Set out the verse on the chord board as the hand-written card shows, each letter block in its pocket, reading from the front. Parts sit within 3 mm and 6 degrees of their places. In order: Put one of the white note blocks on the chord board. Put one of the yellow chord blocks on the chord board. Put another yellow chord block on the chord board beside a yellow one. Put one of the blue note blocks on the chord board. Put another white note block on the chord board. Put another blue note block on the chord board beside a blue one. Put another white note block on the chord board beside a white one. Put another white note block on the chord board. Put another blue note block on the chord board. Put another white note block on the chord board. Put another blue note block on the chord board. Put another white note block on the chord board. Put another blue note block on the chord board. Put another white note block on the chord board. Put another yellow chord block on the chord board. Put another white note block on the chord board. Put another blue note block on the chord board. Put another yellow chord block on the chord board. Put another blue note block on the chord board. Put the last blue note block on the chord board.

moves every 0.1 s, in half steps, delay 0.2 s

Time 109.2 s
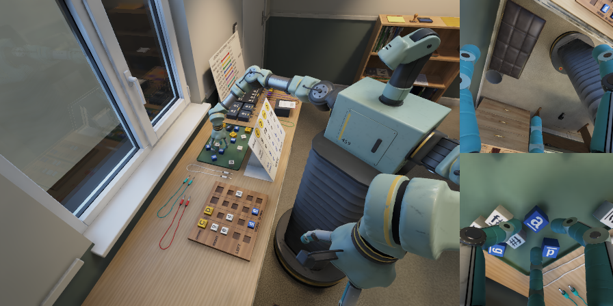C547 R471743488500600500495500400043t500470646i526515647m474515647e525641507 L544621279500600500441500581142t500582647i571459647m429459647e612582285

R504534499
R504528499
hold
hold
hold
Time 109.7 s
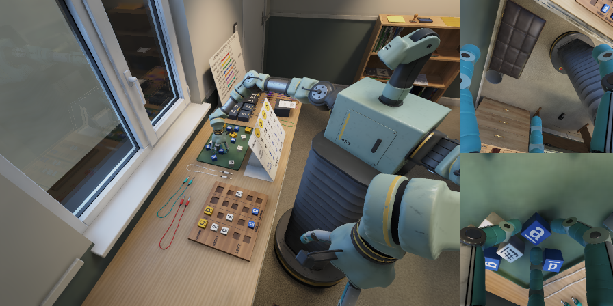C547 R471751488500600500495500400043t500470646i526515647m474515647e523645504 L544621279500600500441500581142t500582647i571459647m429459647e612582285

hold
R502498500t500505500i495497500m505497500
hold
R502500498t500505500i495497500
Rt500505500i494497500m505497500
R502500500t500501500i497499499m502499499
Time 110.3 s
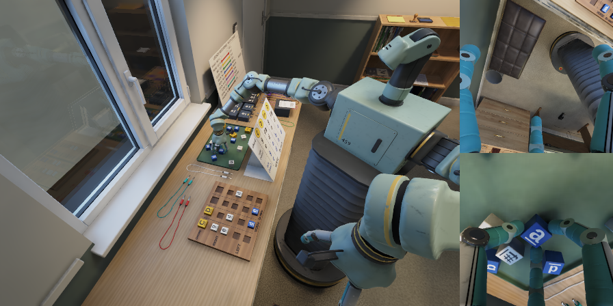C547 R471751488500600500495500400035t500474646i522513647m478513647e523646503 L544621279500600500441500581142t500582647i571459647m429459647e612582285

R502496500t500504498i493497497m506497497
R502480500t500505498i492496496m508496497
R504456497500498500500t500505498m507496497
R508434483500490500500
R515428460500476500500
R522440422500448500500
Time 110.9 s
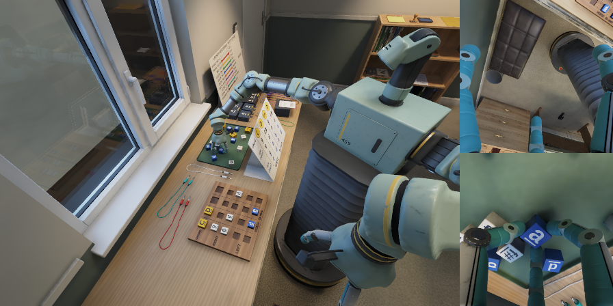C547 R471749488500600500496500400032t500475646i520511647m479512647e523645504 L544621279500600500441500581142t500582647i571459647m429459647e612582285

R530460391500422500500
R533480371500402500500e474508473
R535492364500396500500
R535496364500396500500
R537498364500396500500
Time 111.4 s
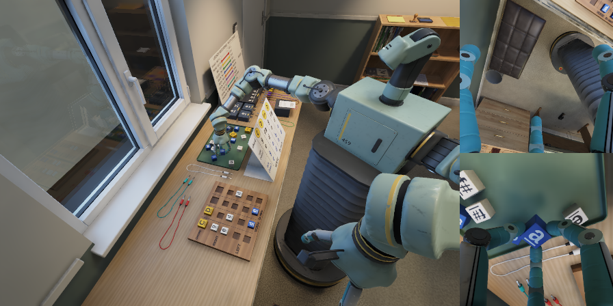C547 R475739471500600500536500407032t500475646i520511647m479512647e524641505 L545621279500600500441500581142t500582647i571459647m429459647e612582285

R537496364500396500500
R537496364500396500500
R537496364500396500500
R537498364500396500500
R537496364498396500500
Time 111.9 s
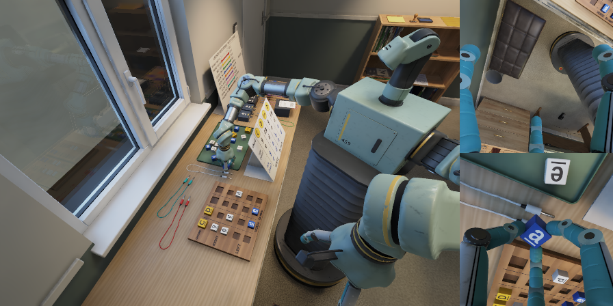C547 R482739442500600500591500460032t500475646i520511647m479512647e515646494 L544621279500600500441500581142t500582647i571459647m429459647e612582285

R537496364498396500500
R537496366500396500500e455512387
R537496364500396500500
R537496364500396500500
R537496364500396500500
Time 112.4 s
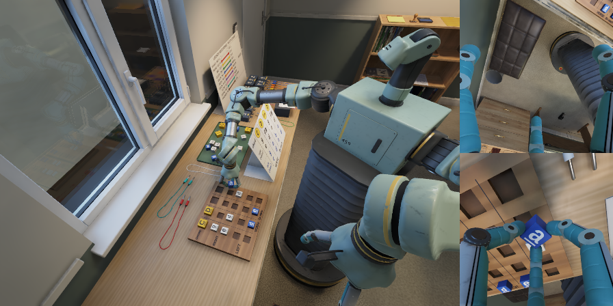C547 R489739412500600500593500536032t500475646i520511647m479512647e505651475 L544621278500600500441500581142t500582647i571459647m429459647e612582285

R535498366500396500500
R535500370500400500500
R533508383498414500500
R527516400498430500500
R520526435498456500500
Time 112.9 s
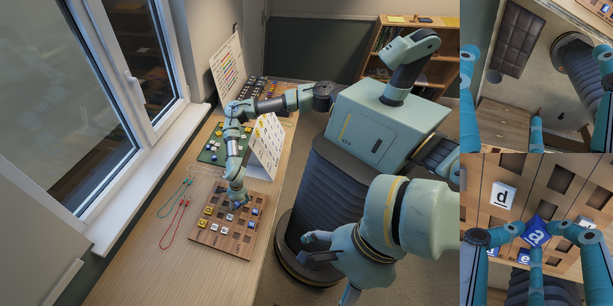C547 R496739383500600501541499591032t500475646i520511647m479512647e499652447 L544621278500600500441500581142t500582647i571459647m429459647e612582285

R511530462
R506524487
R504512497500498502500
hold
hold
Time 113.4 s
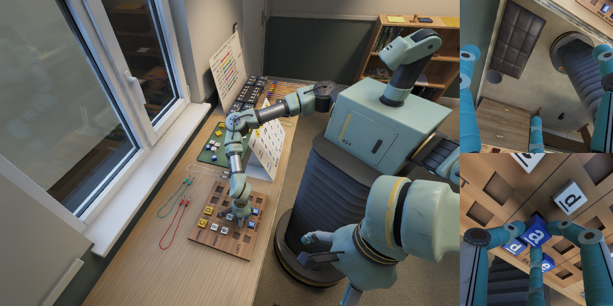C547 R499744368501600500509500600032t500475646i520511647m479512647e500655432 L545621278500600500441500581142t500582647i571459647m429459647e613582285

hold
hold
hold
R501498504
hold
R501498504t500505498i494496498m507496497
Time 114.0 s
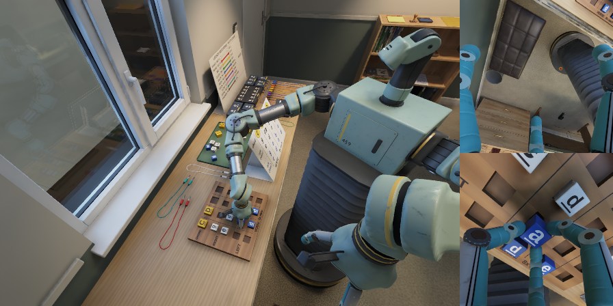C547 R499745368500600500509500600032t500475646i520511647m479512647e500655432 L545621278500600500441500581142t500582647i571459647m429459647e613582285

hold
hold
R502502502500502498500
R502506502497502496500t500503499i496498498m505497498
R502510502
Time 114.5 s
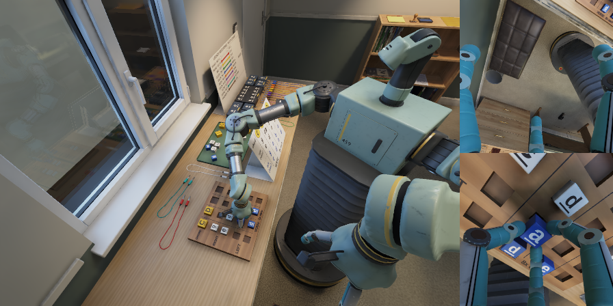C547 R499745369500600500509500600032t500476646i521511647m479512646e500655432 L545621278500600500441500581142t500582647i571459647m429459647e613582285

R500510502
R502510502
R502508502
R502506502
hold
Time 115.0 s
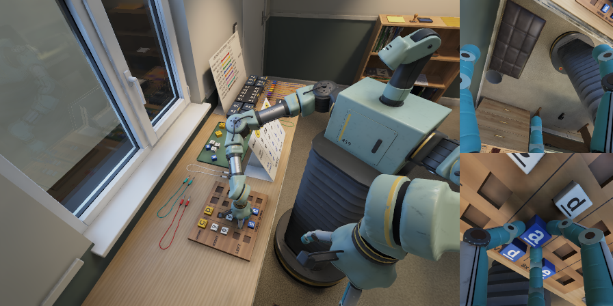C547 R499747369502600499510501600032t500475646i521511646m479512646e500657433 L545621278500600500441500581142t500582647i571459647m429459647e613582285

hold
hold
Rt500503499i497499499m504498499
R502498502t500501500i499500500m501499500
R502500502t500499500i501500500m499500500
Rt500498500i502501500m498501500
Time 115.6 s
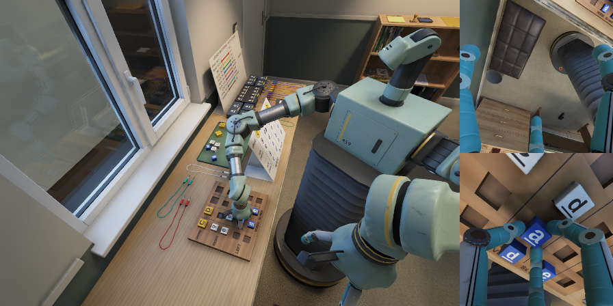C547 R499748369501600499510501600032t500475646i521511647m479512647e501657433 L545621278500600500441500581142t500582647i571459647m429459647e613582285

R502496502t500496500i503502500m497502500
R502490502t500496500i503502500m497502500
R502474502t500498500i503502500
R501460506t500499500
R492448529500502500500i501501500m499501500
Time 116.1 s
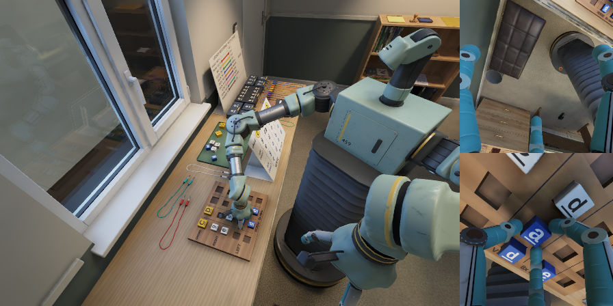C547 R499748369501600499510501600041t500471647i524513647m475514647e501657433 L545621278500600500441500581142t500582647i571459647m429459647e613582285

R482450561500506500500
R469462601500512500500
R461476630502516500500
R453488649502520500500
R450494656502520500500
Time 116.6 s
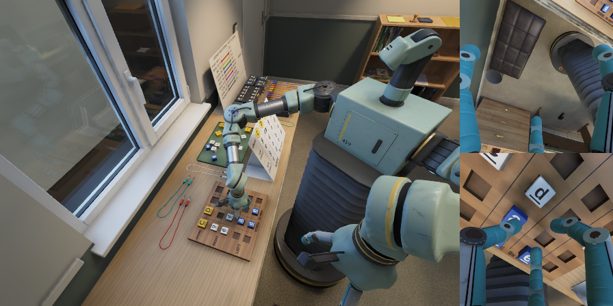C547 R495739380501600499514501599043t500470647i526514647m474515647e499651442 L545621278500600500441500581142t500582647i571459647m429459647e613582285

R450498656500522500500
R452498656500522500500
R452498654500522502500
R452498656502520502500
R452496654502520502500
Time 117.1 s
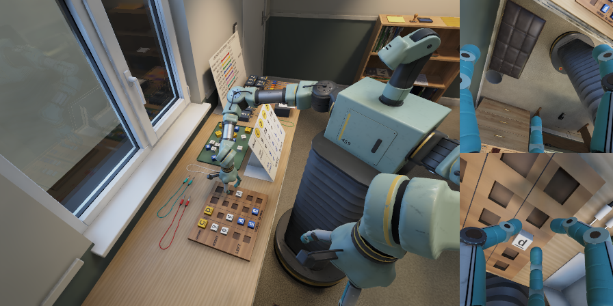C547 R485739414501600499529500596043t500470647i526514647m474515647e503647471 L544621279500600500441500581142t500582647i571459647m429459647e613582285

R452496656502520500500
R452496654500522500500
R452496654500522500500
R452496654500522502500
R452496654502520502500
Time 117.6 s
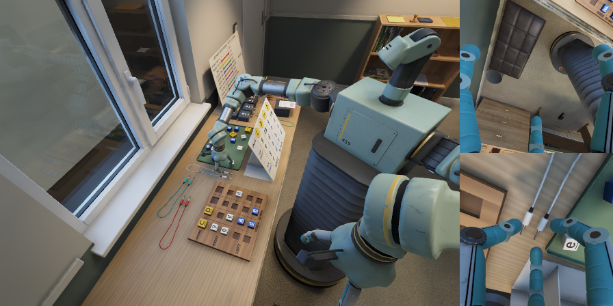C547 R474739447501600500544500590043t500470647i526514647m474515647e512643491 L544621279500600500441500581142t500582647i571459647m429459647e612582285

R453498649502520502500
R456498643502518502500
R462502626500516502500e502502502
R467504605500514502500
R476512576
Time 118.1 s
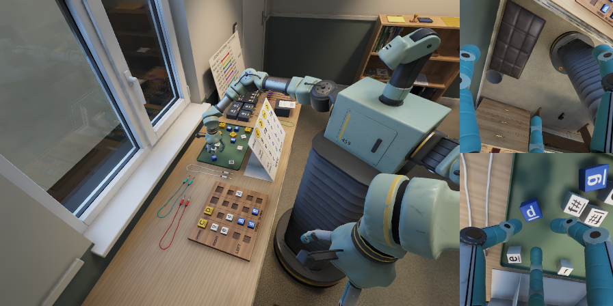C547 R463739480500600500557500582043t500470647i526514647m474515647e519641500 L544621279500600500441500581142t500582647i571459647m429459647e612582285

R484516550
R493514527
hold
hold
hold
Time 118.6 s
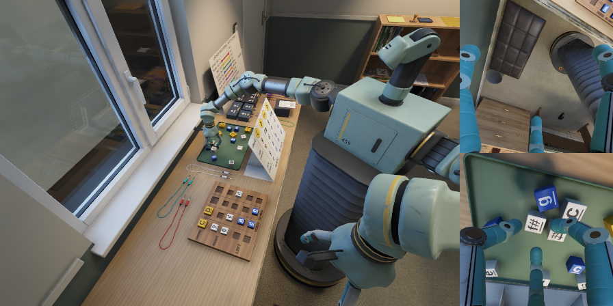C547 R459742494500600500561500579043t500470647i526514647m474515647e518643499 L544621279500600500441500581142t500582647i571459647m429459647e612582285

R504496499500502500500
hold
R504502499
R506514497
R506528497
R505536495
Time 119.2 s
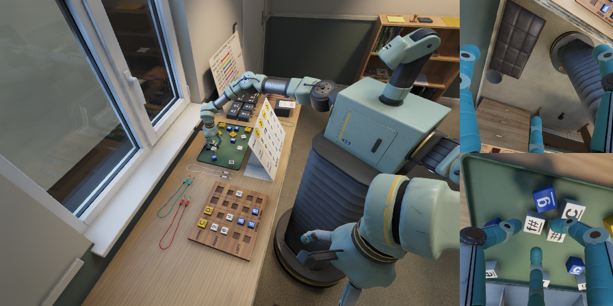C547 R459743494500600500562500579043t500470647i526514647m474515647e518643498 L544621279500600500441500581142t500582647i571459647m429459647e612582285

R504536497
R504530497
R504520499
hold
hold
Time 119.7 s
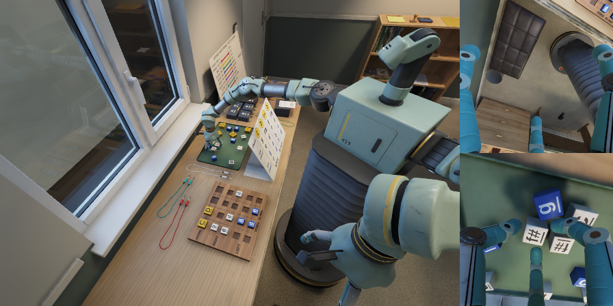C547 R459750494500600500562500579043t500470647i526514647m474515647e516648495 L544621279500600500441500581142t500582647i571459647m429459647e612582285

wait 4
R504494497
hold
hold
hold
R502498500t500504500i496498500m504498500
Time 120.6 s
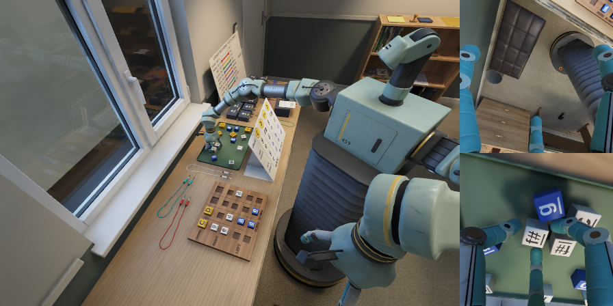C547 R459751494500600500562500579043t500470647i526514647m474515647e516649495 L544621279500600500441500581142t500582647i571459647m429459647e612582285

Rt500505500i495498500m505497500
R502500500t500505500i495498500m505497500
Rt500505500i495497500m505497500
Rt500501500i499499500m501499500
R504496499t500503499i495497498m506497498
R504480499t500505498i492495496m508496496
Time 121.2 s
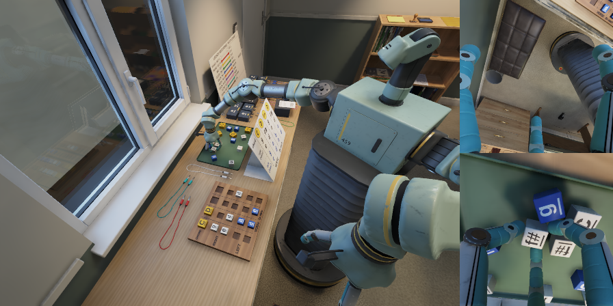C547 R459751494500600500562500579033t500476647i521513647m478512647e516649494 L544621279500600500441500581142t500582647i571459647m429459647e612582285

R506460497500502500500
R508438487500506500500t500505498i493496497
R516430468500514500500
R527440432500534500500
R537458398500554500500
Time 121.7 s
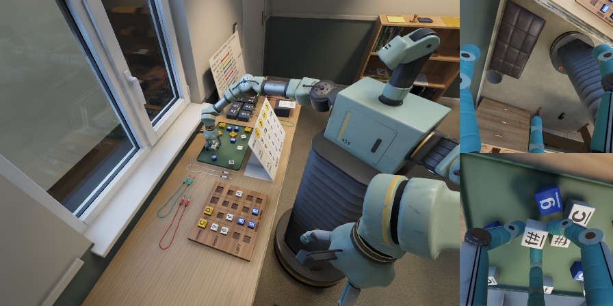C547 R460745493500600500563500578032t500476647i521512647m480511646e517646497 L544621279500600500441500581142t500582647i571459647m429459647e612582285

R545478371500570498500
R548488360500576498500
R550494356500578498500
R550496356500578500500e468508458
R552496358500578500500
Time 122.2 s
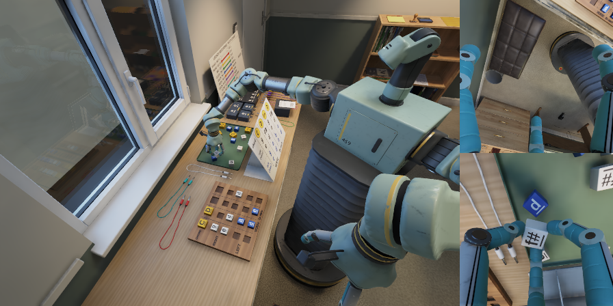C547 R467738469501600500590499544032t500476647i521512647m480511646e518640500 L544621278500600500441500581142t500582647i571459647m429459647e612582285

R552496358500578500500
R552496358500580500500
R552498358500578500500
R549500364498576498500
R546502375498570498500
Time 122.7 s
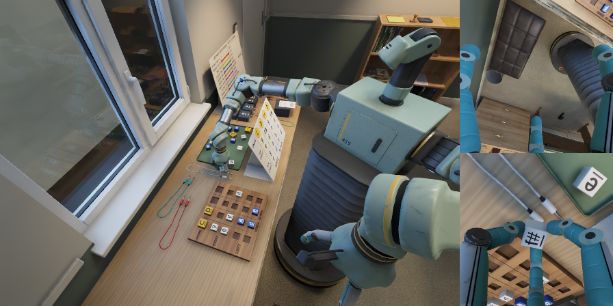C547 R477738438500600500599500488032t500476647i521512647m480511646e512643490 L544621279500600500441500581142t500582647i571459647m429459647e612582285

R540508392498560500500
R535518411500548500500e477530430
R522526441500530500500
R514530468500516500500
R507520489
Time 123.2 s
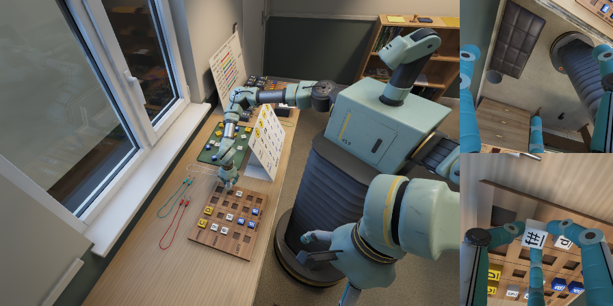C547 R486741413501600499584499445032t500476647i521512647m480511646e505650476 L544621278500600500441500581142t500582647i571459647m429459647e612582285

R504510497
hold
hold
hold
R504498499504500501500
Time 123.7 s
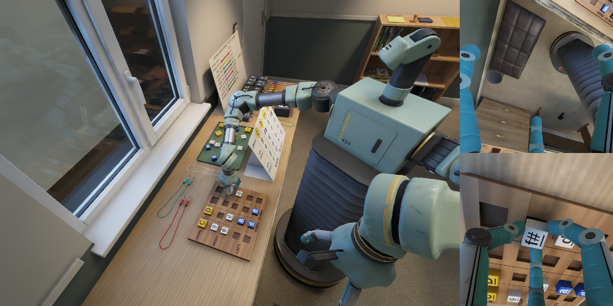C547 R486745411501600499581499442032t500476647i521512647m480511646e504653471 L544621279500600500441500581142t500582647i571459647m429459647e612582285

R504500497506500503500
R502502498506500503500
R502504500t500505498m506497498
R502506502
R504508501
R504508499
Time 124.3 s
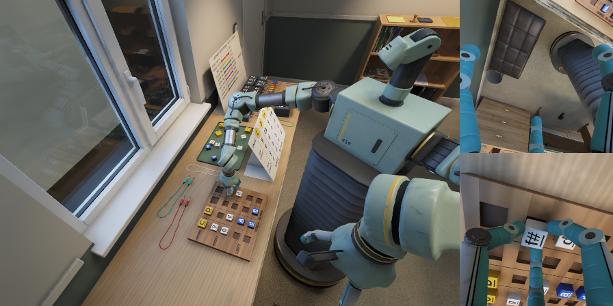C547 R486745410499600502581502442032t500476647i521512647m480511646e504653469 L544621278500600500441500581142t500582647i571459647m429459647e612582285

R502508500
hold
hold
hold
R504498499t500504499i494497498m505498499
